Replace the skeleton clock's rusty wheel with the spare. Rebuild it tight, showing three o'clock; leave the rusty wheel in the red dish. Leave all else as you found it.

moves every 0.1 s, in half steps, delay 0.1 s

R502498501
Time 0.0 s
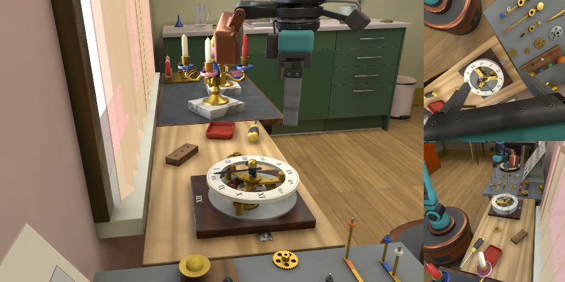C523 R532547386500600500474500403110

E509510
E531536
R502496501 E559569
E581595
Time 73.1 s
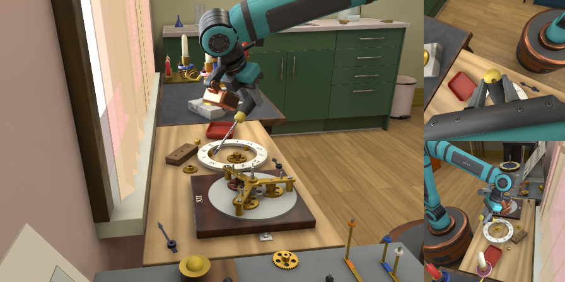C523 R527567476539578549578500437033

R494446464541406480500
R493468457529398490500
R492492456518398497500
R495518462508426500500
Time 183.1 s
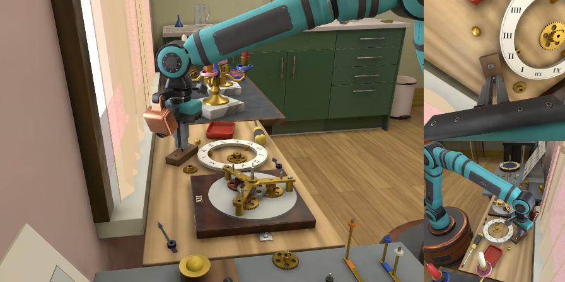C523 R478597465500600500587500451009

hold
hold
hold
R500500500500500500510
R500500500500500500507
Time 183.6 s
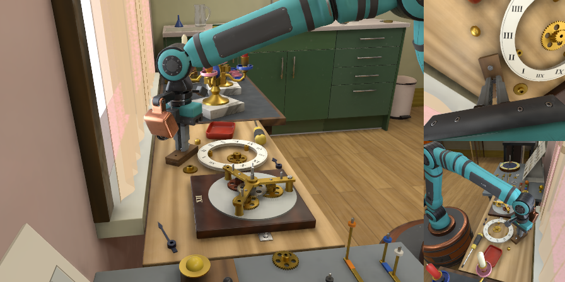C523 R478598465500600500587500451009

hold
R503496501
hold
hold
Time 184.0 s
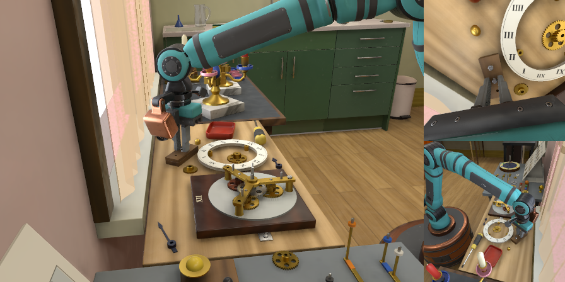C523 R478599465500600500587500451016

hold
R502488499
R502476499
R507456496500508500500
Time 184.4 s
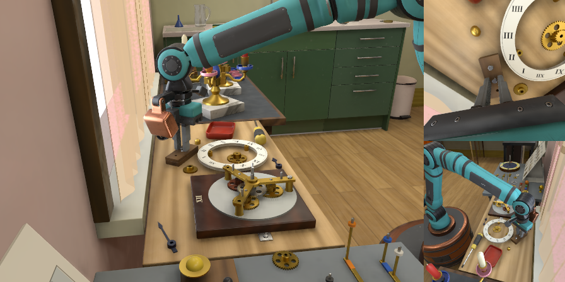C523 R478597465500600500587500451016

R513442490500518500484
R531434473500536500500
R550438455500554500500
R570456436500578500500
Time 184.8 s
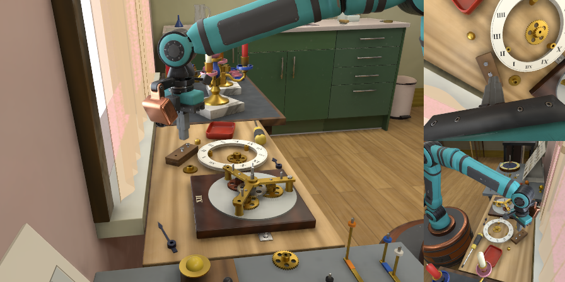C523 R483587461500600500576500435000

R581472426500596500500
R586488424500608500500
R584494426500612500500
R579496430500614500500
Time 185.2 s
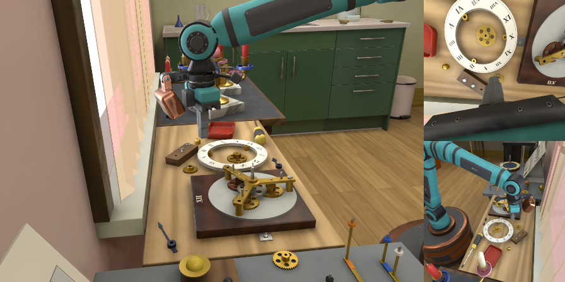C523 R497584448500600500523500403000

R574496433498614500500
R570496438498616500500
R566498442500616500500
R565498445500616500500
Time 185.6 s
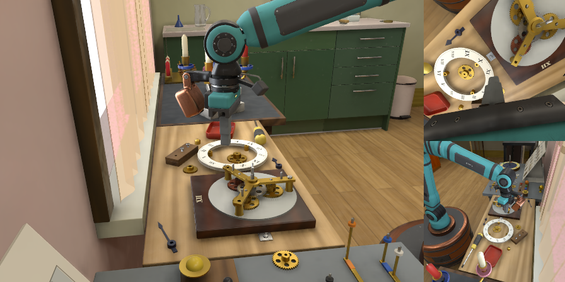C523 R508584438500600500462500408000

R562498445500614500500
R561496448500616500500
R557496449499616499500
R557498450498616499500
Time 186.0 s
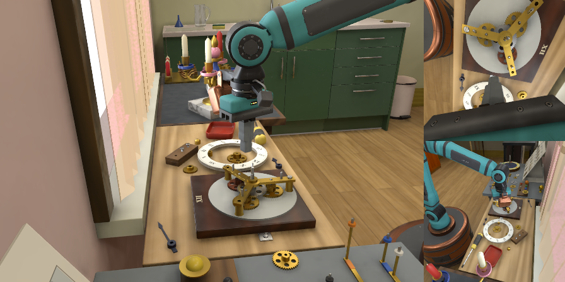C523 R520584427500600500407500464000

R556498451498614499500
R554498453500614500500
R553498455500614500500
R551500455500616500500
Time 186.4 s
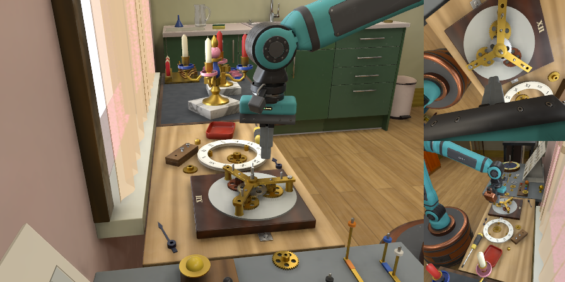C523 R530584418500600500406499534000

R550504456499614498500
R544512461499606498500
R537520469499592498500
R524528481500560500500
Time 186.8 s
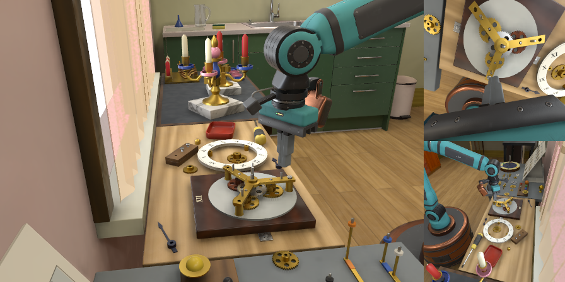C523 R537585411500600500441500581000

R511528493
R505524498
R502518501
R502510501498500499500
